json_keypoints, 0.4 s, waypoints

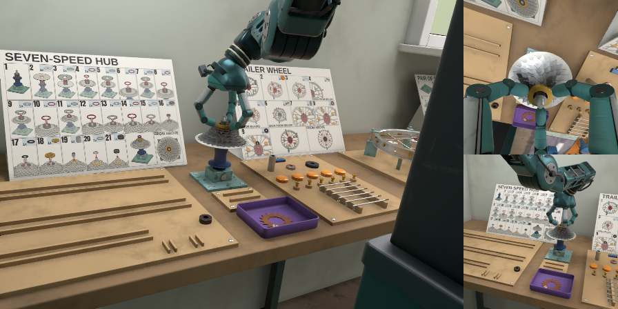R 562 -165 134, 0 -1 -100, -26 -96 1, 42, tips 0 -30 136, 25 14 137, -25 14 137. Base. Camera -198 317 367, 79 -53 -32, -52 -84 11
{"arm": {"points": [562.2, -164.5, 253.8, 570.3, -135.4, 133.6, 553.9, -195.1, 134.0], "thumb": [0.0, -30.4, 136.1], "index": [24.7, 14.3, 136.5], "middle": [-24.9, 14.4, 136.8]}, "base": [0.0, 0.0, 0.000]}

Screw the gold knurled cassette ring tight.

{"arm": {"points": [562.9, -164.1, 254.6, 556.5, -139.5, 134.4, 570.0, -190.0, 134.7], "thumb": [0.0, -26.8, 135.4], "index": [19.9, 11.4, 134.5], "middle": [-19.3, 10.9, 134.9]}}
